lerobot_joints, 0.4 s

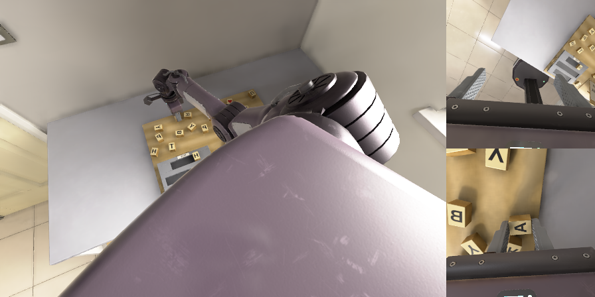R joints 34 11 5 44 -28 -77 -53, 597 -320 36, 0 0 -100, 94 -35 0, 35. L joints 145 15 -139 75 -81 57 130, 546 191 542, 0 0 -100, 0 -100 0, 110. Torso joints 869. Base. Head -50 64. Camera 97 -49 759, 28 -34 -90, -77 -64 0
{"right_j1.pos": 34.2, "right_j2.pos": 10.8, "right_j3.pos": 5.2, "right_j4.pos": 43.7, "right_j5.pos": -28.0, "right_j6.pos": -77.3, "right_j7.pos": -52.6, "right_grip.pos": 32, "left_j1.pos": 144.7, "left_j2.pos": 14.8, "left_j3.pos": -139.4, "left_j4.pos": 74.6, "left_j5.pos": -81.1, "left_j6.pos": 57.1, "left_j7.pos": 130.3, "left_grip.pos": 100, "t1.pos": 869.1, "forward.pos": 0.0, "left.pos": 0.0, "turn_left.pos": 0.0, "pan.pos": -50.3, "tilt.pos": 63.5}

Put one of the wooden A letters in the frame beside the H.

{"right_j1.pos": 33.7, "right_j2.pos": 10.5, "right_j3.pos": 6.0, "right_j4.pos": 45.7, "right_j5.pos": -28.8, "right_j6.pos": -78.9, "right_j7.pos": -52.1, "right_grip.pos": 18, "left_j1.pos": 144.7, "left_j2.pos": 14.8, "left_j3.pos": -139.3, "left_j4.pos": 74.6, "left_j5.pos": -81.1, "left_j6.pos": 57.1, "left_j7.pos": 130.3, "left_grip.pos": 100, "t1.pos": 869.2, "forward.pos": 0.0, "left.pos": 0.1, "turn_left.pos": 0.0, "pan.pos": -50.1, "tilt.pos": 63.5}
